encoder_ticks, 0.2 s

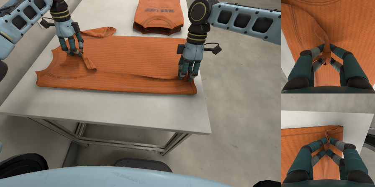R joints 104 28 -109 79 119 -94 -133, 472 -136 841, -34 0 -94, -94 0 34, 0, tips 19 -8 131, 19 8 132, -19 2 131, -19 -14 130. L joints 85 44 -72 65 83 -107 -160, 552 335 859, -13 0 -99, 99 -1 -13, 0, tips 19 4 131, 19 -10 133, -19 -11 132, -19 2 130. Torso joints 551. Base. Head 6 57. Camera 123 8 1238, 53 5 -84, 10 -100 0
3234,2365,805,2945,3403,981,533,0,19,-8,131,19,8,132,-19,2,131,-19,-14,130,3010,2550,1224,2786,2994,826,224,0,19,4,131,19,-10,133,-19,-11,132,-19,2,130,551,0,0,2048,2113,2700

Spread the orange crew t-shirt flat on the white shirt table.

3213,2347,804,2903,3409,969,511,0,19,23,110,19,-35,95,-19,-38,94,-19,27,100,2998,2500,1209,2696,2980,835,184,0,19,-28,107,19,36,93,-19,34,95,-19,-36,95,551,0,0,2048,2113,2700
